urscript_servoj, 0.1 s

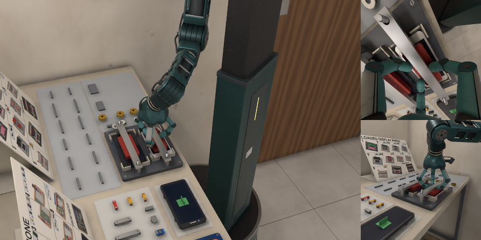R joints -110 10 79 -37 -105 -70, 31 325 36, 0 0 -100, -100 9 0, 39, tips 0 -28 136, 24 14 136, -24 14 137. Torso joints 825. Base. Camera -661 1200 1030, 43 -64 -63, -82 -58 3
servoj([-1.9184, 0.1684, 1.3815, -0.6487, -1.8307, -1.2186])
rq_move(188)
set_thumb([0.000, -0.028, 0.136])
set_index([0.024, 0.014, 0.136])
set_middle([-0.024, 0.014, 0.137])
set_torso([0.825])
set_base([0.000, 0.000, 0.0000])

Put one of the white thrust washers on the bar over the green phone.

servoj([-1.9182, 0.1676, 1.3918, -0.6502, -1.8383, -1.2248])
rq_move(187)
set_thumb([0.000, -0.027, 0.136])
set_index([0.023, 0.013, 0.136])
set_middle([-0.024, 0.014, 0.136])
set_base([0.000, 0.000, 0.0002])
